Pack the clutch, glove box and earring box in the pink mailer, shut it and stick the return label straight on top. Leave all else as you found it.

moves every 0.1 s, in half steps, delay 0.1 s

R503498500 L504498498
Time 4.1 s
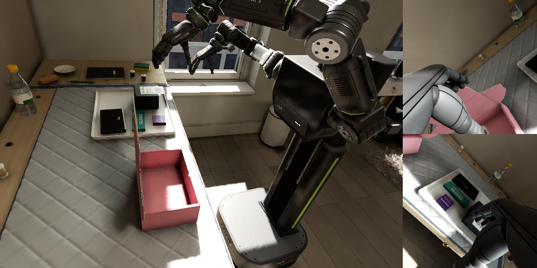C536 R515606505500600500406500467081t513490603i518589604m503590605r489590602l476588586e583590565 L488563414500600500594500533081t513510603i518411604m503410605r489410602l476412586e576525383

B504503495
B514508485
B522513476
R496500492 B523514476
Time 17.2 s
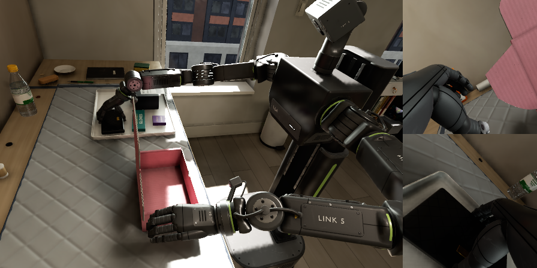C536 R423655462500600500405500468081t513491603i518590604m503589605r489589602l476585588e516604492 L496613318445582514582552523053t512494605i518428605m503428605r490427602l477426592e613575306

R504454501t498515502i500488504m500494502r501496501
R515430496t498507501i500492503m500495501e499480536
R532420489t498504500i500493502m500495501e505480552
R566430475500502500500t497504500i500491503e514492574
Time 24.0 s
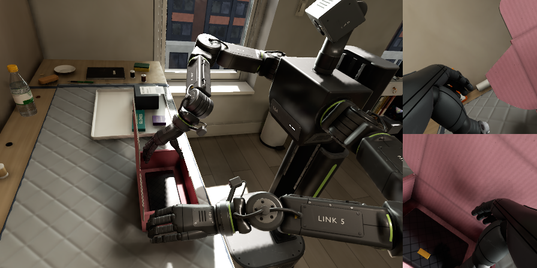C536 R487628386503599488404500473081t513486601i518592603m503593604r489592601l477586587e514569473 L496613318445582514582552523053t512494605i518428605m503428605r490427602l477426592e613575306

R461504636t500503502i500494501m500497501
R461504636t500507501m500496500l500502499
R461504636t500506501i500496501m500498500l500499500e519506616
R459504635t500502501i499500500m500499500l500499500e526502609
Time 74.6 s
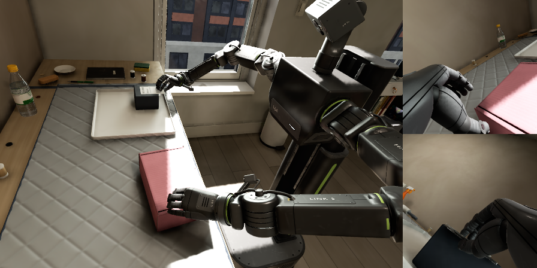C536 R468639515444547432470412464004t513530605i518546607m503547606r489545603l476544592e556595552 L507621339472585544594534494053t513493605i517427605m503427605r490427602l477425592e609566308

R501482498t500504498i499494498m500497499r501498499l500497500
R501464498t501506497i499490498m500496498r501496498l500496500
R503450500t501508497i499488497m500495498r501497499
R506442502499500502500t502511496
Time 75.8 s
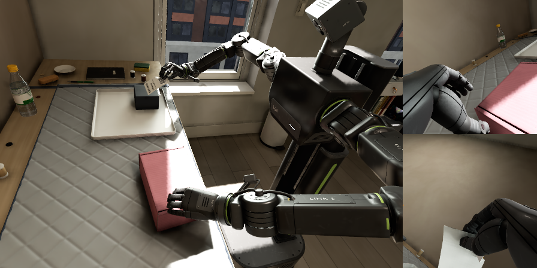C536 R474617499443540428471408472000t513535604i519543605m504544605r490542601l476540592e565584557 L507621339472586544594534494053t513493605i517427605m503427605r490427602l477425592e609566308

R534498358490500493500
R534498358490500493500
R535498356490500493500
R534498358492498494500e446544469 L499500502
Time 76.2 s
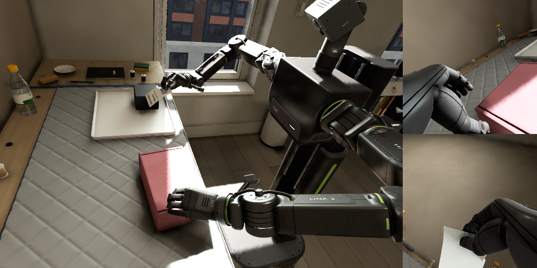C536 R479616477444538426468408477000t513535604i519543605m503544604r490542601l476540592e561587555 L507621339472586544594534494053t513493605i517427605m503427605r490427602l477425592e609566308

R534498358492498494500e437548461 L488502511
R534498358492498494500 L471504521500498503500
R534498358492500494500 L449508538502496504500
R533498359492500494500i498494498m501496498r500501500 L431512549505494503500
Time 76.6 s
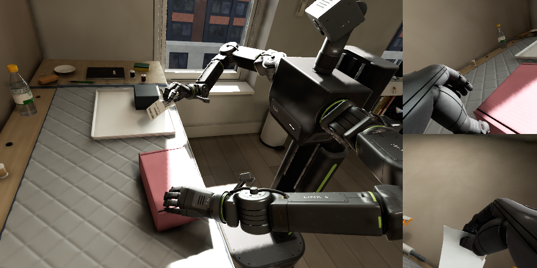C536 R485616448446536424464408482000t513535604i519543605m503544604r490543601l476540592e551596549 L503622341472585544594534494053t513493605i517427605m503427605r490427602l477425592e606566308

R533496359492500494500 L421514557505494503500
R533498359492500494500e427566402 L423512558505494503500
R534498360492500494500e430562390 L437510549
R534498360492500494500e437558380 L453506536502496504500
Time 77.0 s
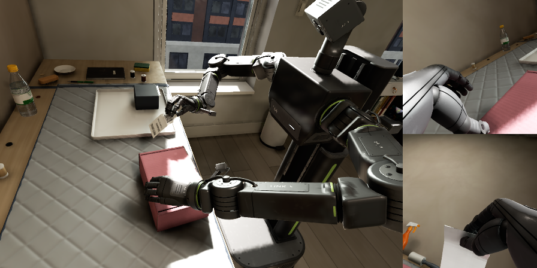C536 R490616423447533422461409487000t513535604i517543606m504544604r490543601l476540592e538608535 L490624351469584545593536498053t513493605i517427605m503427605r490427602l477425592e593567311

R534496360492500494500e446554372 L473502520
R534496358492500494500e455550366
R534496360492500494500e467546359
R532496366492500494500e477538362
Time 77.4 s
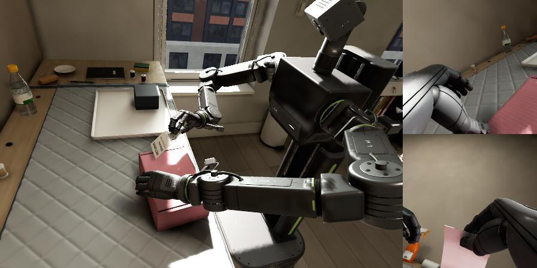C536 R496615398449531420458410492000t513535604i517543606m504544604r490544601l476540592e528618513 L485625354467583545593537499053t513493605i517427605m503427605r490427602l477425592e586569314

R525496391492500494500
R519498418
R512498455
R505498482
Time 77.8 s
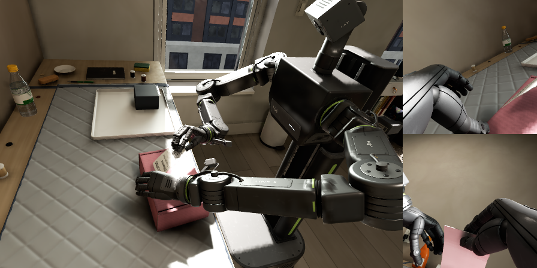C536 R500615379450530419455411495000t513535604i517543606m504544604r490544601l476540592e525623492 L485625354467583545593537500053t513493605i517427605m503427605r490427602l477425592e586569314

hold
hold
hold
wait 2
R501498506t501508497i500493497m500496497r500501500
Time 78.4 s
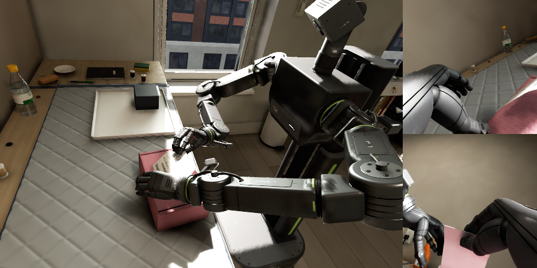C536 R500615378450530419455411495000t513535604i517543606m504544604r490544601l476540592e525624490 L485625354467583545593537499053t513493605i517427605m503427605r490427602l477425592e586569314

R500498507
hold
hold
hold
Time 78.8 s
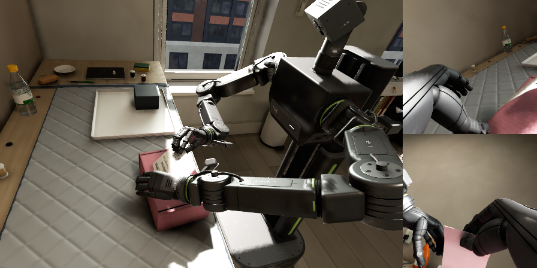C536 R500615378450530419455411495000t513534604i518543605m504544603r490544601l476540592e525624490 L485625354467583545593537500053t513493605i517427605m503427605r490427602l477425592e586569314

R502514501505498496500
R501530498510496492500
R503542500513496492500
R507546500512496494500
R511544505
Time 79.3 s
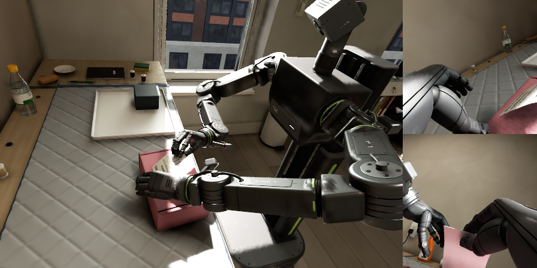C536 R500619378452535419452413491000t513534604i518543605m504544603r490544601l476540592e525624491 L485625354467583545593537500053t513493605i517427605m503427605r490427602l477425592e586569314

R514542508
R514538508
R514534508
R509522504
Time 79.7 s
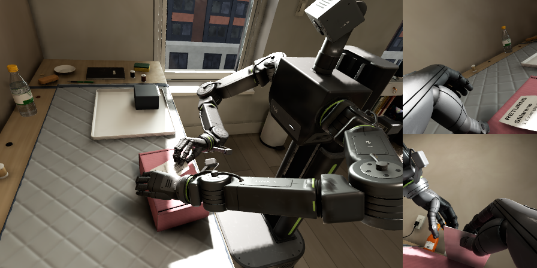C536 R502627379453538420451414487000t513534604i518543605m504544603r490544601l476540592e527627492 L485625354467583545593537499053t513493605i517427605m503427605r490427602l477425592e586569314

R505510503
hold
hold
hold
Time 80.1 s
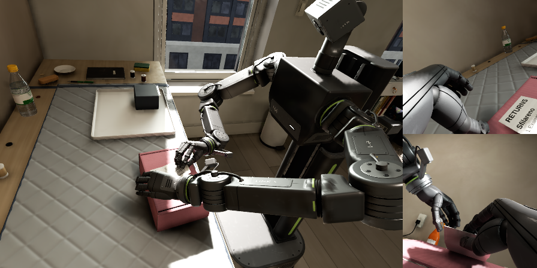C536 R503630379453538420451414487000t513534604i518543605m504544603r490544601l476540592e528628492 L485625354467583545593537499053t513493605i517427605m503427605r490427602l477425592e586569314

L495502521
L486508541
L478514563
L472518571
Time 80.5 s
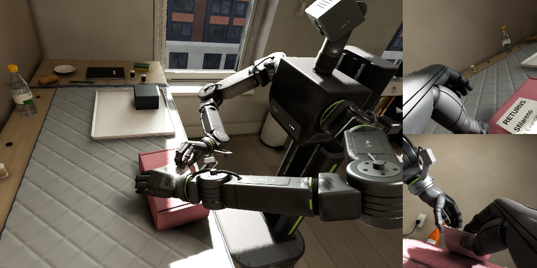C536 R503630379453538420451414487000t513534604i518543605m504544603r490544601l476540592e528628492 L484626357467583545593537499053t513493605i517427605m503427605r490427602l477425592e584569315

L475520568
L480522557
L489524536
Rt502508497i499494498m500496498r500501500 L495524521
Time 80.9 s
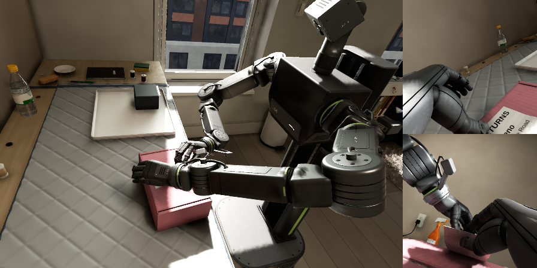C536 R503630379453538420451414487000t513534604i518543605m504544603r490544601l476540592e528628492 L479629368467583545593537499053t513493605i517427605m503427605r490427602l477425592e576570319

L499526509
R502500501500500497500t502506498i500495498m500497499 L500524503
R496502502504500483500t501502499i500498499m500499499r500499500e490486500 L502520501
R492504504511500466500t500499500i500501500m500501500r500499500l500501500 Lt497503500
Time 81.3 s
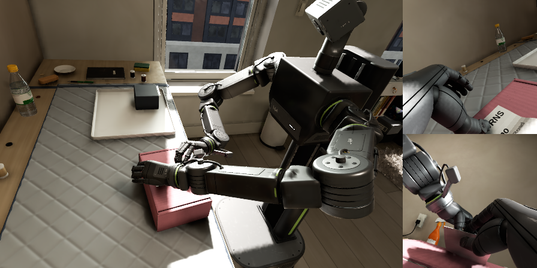C536 R503630379453538420451414487000t513534604i518543606m504544604r490545601l476540592e528628492 L478633370467583545593537500051t516491605i517427605m503427605r490427602l477425592e574573320

R492506504515498457500t500499500i500502500m500502500r500501500l500502500 Lt495506500
R495506507517498455500t500498500i500502500m500502500r500503500l500503500 Lt493508500
R504508508514498463500t499498500i500503500m500503500r500504500l500503500 Lt491509500
R513508509512500472500t499494500i500507500m500506501r500506500l500506500 Lt490510499
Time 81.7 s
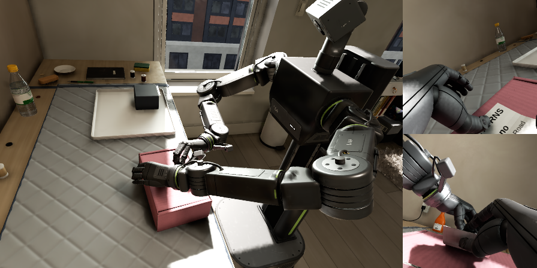C536 R502632379464553423433428481000t514532604i518545605m504545604r490546601l477542592e525624493 L479634370468583546593537500048t518488604i517427605m503427605r490427602l477425592e574574320

R521506512507500483500t498492500i500508500m500506501r500506501l500513500 Lt489511499
R525504513504500491500l500510500 Lt488511499
R527500514t500497500m500503501l500507500 Lt487512499
R526500511501500498500 Lt487513499
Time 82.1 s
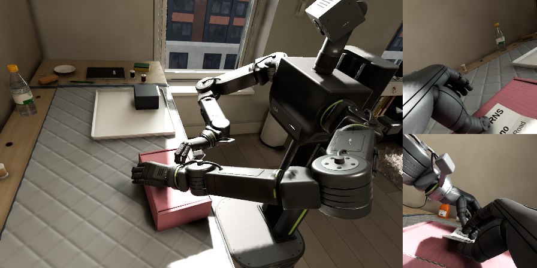C536 R506633381472561426425438478015t512525604i518553605m504552604r490553602l477553592e524622494 L478634370468583546593536500049t517489604i517427605m503427605r490427602l477425592e574573320

Rt500501501r500501500 Lt487514499
R510500502t500501500 Lt486514498
Lt486515498
Lt485516497
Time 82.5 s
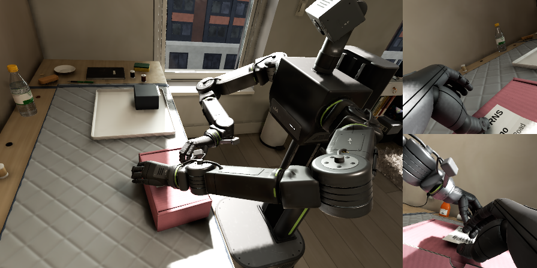C536 R509633383472562426424439477016t513525605i518554606m504553605r490554602l477555592e525623495 L478633370468583546593536500050t516490605i517427605m503427605r490427602l477425592e574573320

Lt485516497
L503514500t484517497
hold
R500500497 Lt484516496
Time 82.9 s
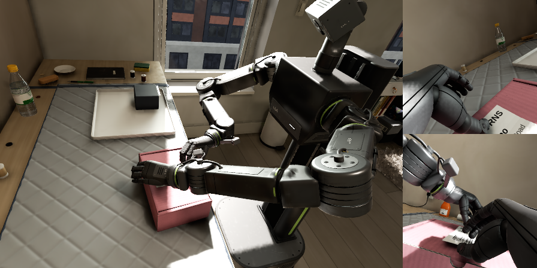C536 R509633383472562426424439477016t513525604i518554606m504553605r490554602l477555592e525623495 L478633371468583546593536500051t515491604i517427605m503427605r490427602l477425592e574573320

R499502494
Lt484516496
Lt484516496
hold
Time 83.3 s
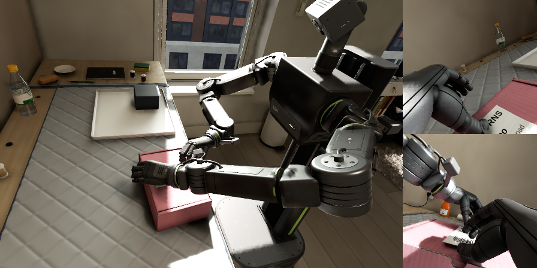C536 R509634382472562426424439477016t513525604i518554606m504553605r490554602l477555592e525623494 L478633371468583546593536500051t514491604i517427605m503427605r490427602l477425592e573573320

Lt483515496
Lt484514496
R496498509 Lt484512496
R485494529499500504500 Lt484511496
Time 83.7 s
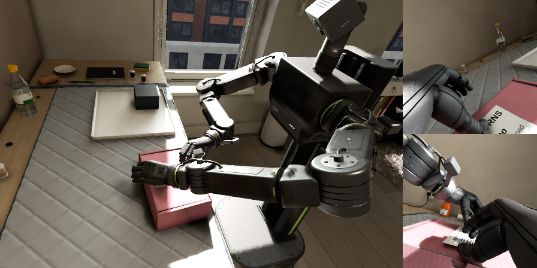C536 R509634382472562426424439477016t513525604i518554606m504553605r490554602l477555592e525623494 L478633371468583546593536500051t514491604i517427605m503427605r490427602l477425592e573573320

R472490551497500508500
R463488567496500509500 Lt484511497
R460494565496500509500
R465506546497500508500
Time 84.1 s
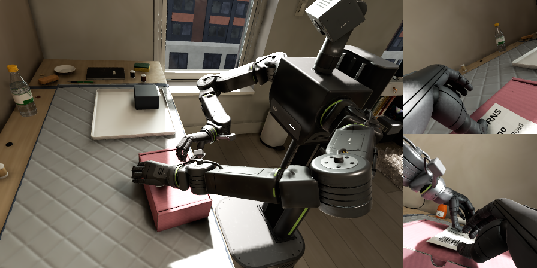C536 R505632390470560426426436478016t513525604i518554606m504553605r490554602l477555592e526621502 L478634371468583546593536500051t513491602i517427605m503427605r490427602l477425592e574573320

R471518524498500506500 L508510499
R477526508 L527506504e508492496
R482524502499500502500 L542504513e516486491
R490514500499500502500 L555504519t489513498e526492484
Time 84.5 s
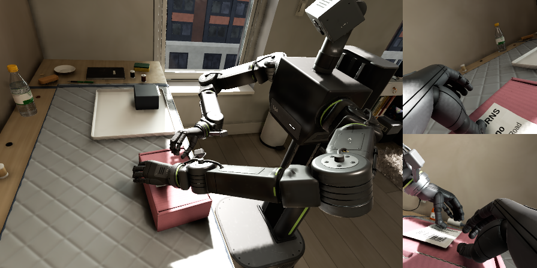C536 R499634396468558425429433479016t513525604i518554606m504553605r490554602l477555592e528620509 L479633371467583545593536500049t509489601i517427605m503427605r490427602l477425592e574573320

R497506500 L562506524500500500500t494514499e527502482
Rt497497501 L562508524t498514500e527506482
Rt496496501 L560508525t501514500e526504484
Rt496495501 L562510526t503515500e531510480
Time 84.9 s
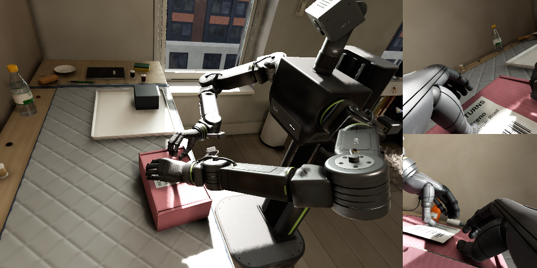C536 R498636396468557424429432479013t515528604i518554606m504553605r490554602l477555592e528621509 L489633374467583545593537500048t501488600i517427605m503427605r490427602l477425592e579570318

Rt495494501 L552510534t505516501e519514487
L528508544t507514501
Rt494493502 L497508542t508514500
Rt495492502 L465508522t509512500
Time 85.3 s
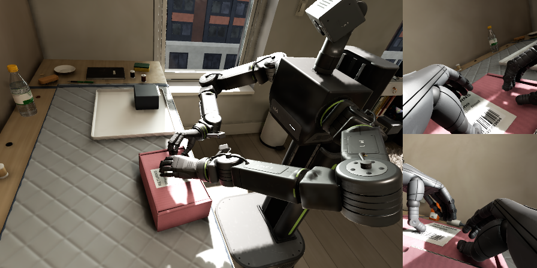C536 R498636396468557424429432479012t514528604i518554606m504553605r490554602l477555592e528621509 L497633379467583545593537500052t505492601i517427605m503427605r490427602l477425592e582570316

Rt495492502 L444506500t508510500
Rt494491501 L434506483
Rt494490501 L430504475
L429502472t496499501
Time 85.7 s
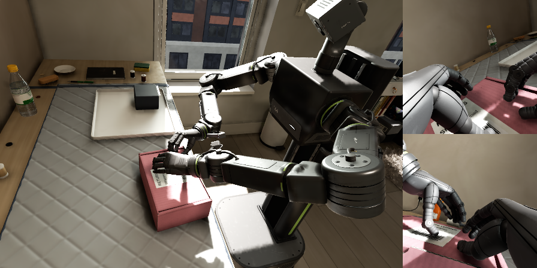C536 R498635396467557424429432480012t514529604i518554606m504553605r490554602l477555592e528621509 L490633381468583545593536500066t519507601i517427605m503427605r490427602l477425592e576571319

Rt494489501 L432502472t495496501
L440504468t493497501
Rt493488501 L458504459t492495501
L486504446t491494501
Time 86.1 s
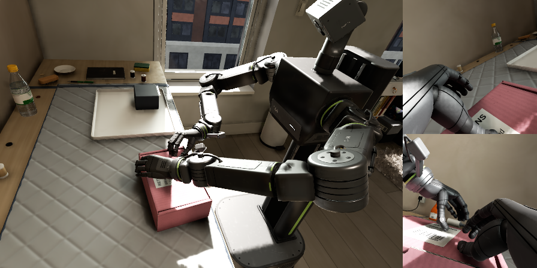C536 R498635396467557424429432480013t514528604i518554606m504553605r490554602l477555592e528621509 L480633376469583546594535500067t520507601i517427605m503427605r490427602l477425592e571572322

Rt492487501 L515504444t489494501
L535504454t488495500
Rt492487501 L550504474t486498499
Rt492486501 L560504498t487501499
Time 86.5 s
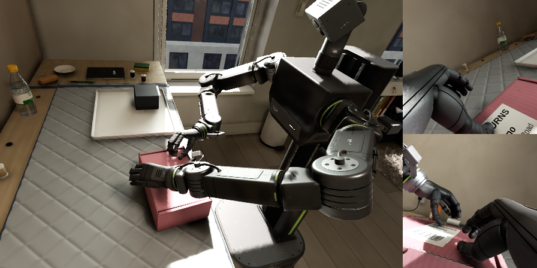C536 R498635396468557424429432480013t514527604i518554606m504553605r490554602l477555592e528621509 L478633367468583545593536500056t517496603i517427605m503427605r490427602l477425592e575574319

Rt491486501 L567506515t489503499
L569506527e535496481
Rt491485501 L571508530t496507500e533492484
Rt491485501 L571506530t500509501e532492486
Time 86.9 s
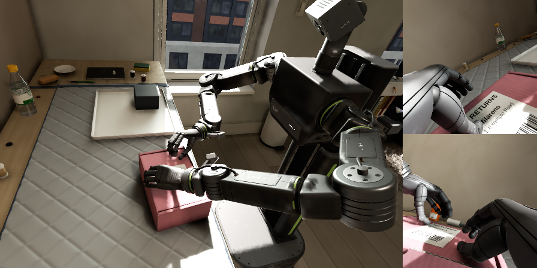C536 R498635396468557424429432480014t514527604i518554606m504553605r490554602l477555592e528621509 L489633368467583545593537500048t506488601i517427605m503428605r490427602l477425592e582573315

Rt491485501 L564502528t502510501e532496486
L547490520t503511501
Rt490484501 L525484513t504510500
L511486508t504507500
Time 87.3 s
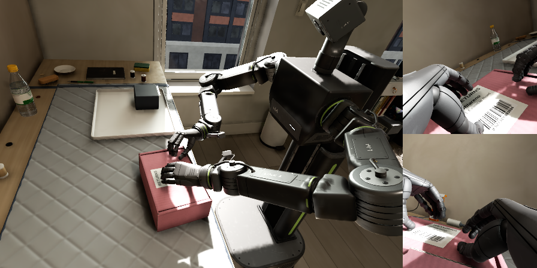C536 R498635396468557424429432480014t513527604i518554606m504553605r490554602l477555592e528621509 L499633372467583545593537500052t508492602i517427605m503427605r490427602l477425592e588571313

Lt503499502
Rt490483501 Lt502496502
hold
L500498500
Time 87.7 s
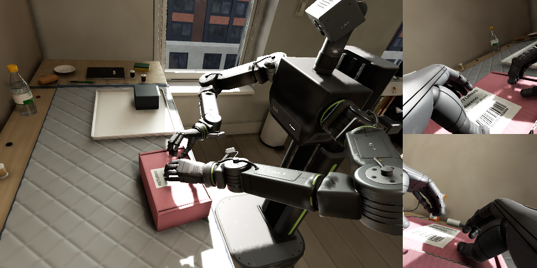C536 R498635396468557424429432480014t513526604i518554606m504553605r490554602l477555592e528621509 L501632373467583545593537500058t511498604i517427605m503427605r490427602l477425592e589570312

R500500503t490477500i500505500m500505500r500505500l500506500 L500490500t501502500i500497500m500497500r500497500l500497499
R502482501t490476500 L500474500
R503464507t490475499m500504500 L506456499m500497500
R505450518t491478499 L515444493t500501500
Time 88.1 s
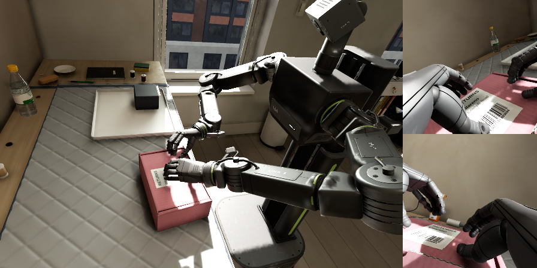C536 R498634396467557424429432480022t512522605i518557606m504557605r490557602l477560592e528620509 L501630373467583545593537500058t513496604i517425605m503425605r490425602l477423591e589569313

R507442539t495482498i500504500m500504500r500504500l500503500 L531438480t500505500i500496500m500496500r500496500l500496499
R512440567t503493499i500509500m500509500r500509500l500508500 L555440463t500510500i500490500m500490500r500491500l500493497e578462486
R515444584t508501500i500514500m500514500r500512500l500513500 L569444451r500491500e605488476
R514450588t508505501r500511500 L573452448l500495497e614520473
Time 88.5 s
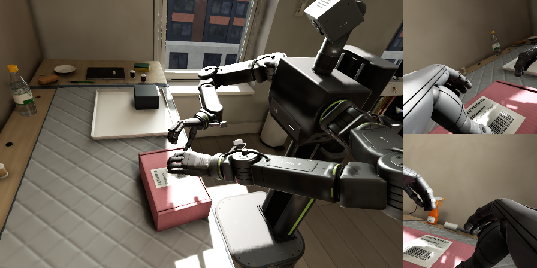C536 R499625401468557425429432479050t505499603i518562606m504562605r490563602l477564592e527615515 L505620370467583545593537500069t513502605i517419606m503420606r489420602l477420590e597561312

R514456581t505505501 L568456452e610548475
R511464568 L558464460e596556482
R507472556t501502500 L546472469e576550490
R505482535 L531482483e544534497
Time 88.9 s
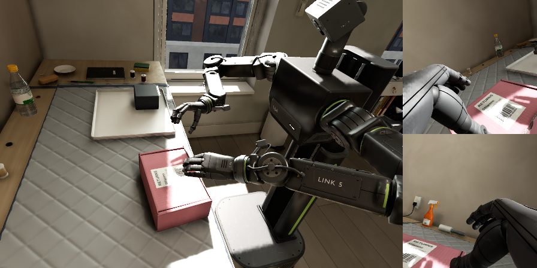C536 R501618414467557425429432479056t512504604i518573606m503573605r490573602l476575592e532606529 L515613362467583545593537501080t513507604i517415605m503415605r489415602l477418589e617567307

R503492519
hold
hold
hold
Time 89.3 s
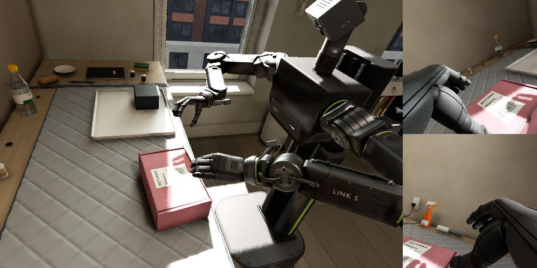C536 R501615420468557425429432479055t513506604i518573606m503573605r490574602l476575592e535604534 L520610358467583545593537500080t513507604i517415605m503415605r489415602l477418589e623572306

hold
hold
hold
R502498504
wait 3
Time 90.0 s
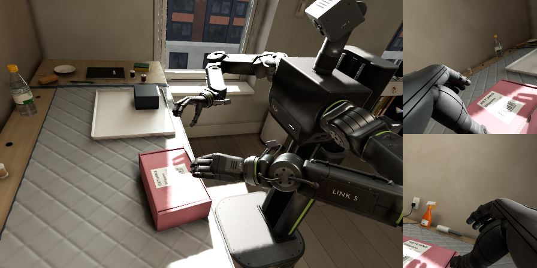C536 R502615421468557425429432479055t513506604i518573606m503573605r490574602l476575592e535603534 L520610358467583545593537500080t513507604i517415605m503415605r489415602l477418589e623572306

hold
hold
hold
hold
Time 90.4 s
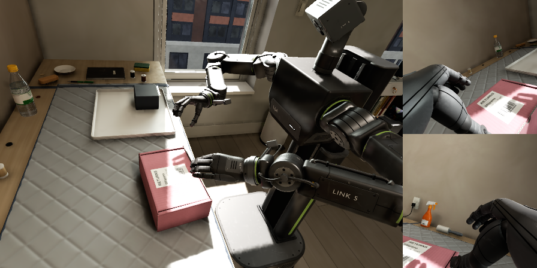C536 R502615421468557425429432479055t513506604i518573606m503573605r490574602l476575592e535603534 L520610358467583545593537500080t513507604i517415605m503415605r489415602l477418589e623572306

hold
hold
hold
hold
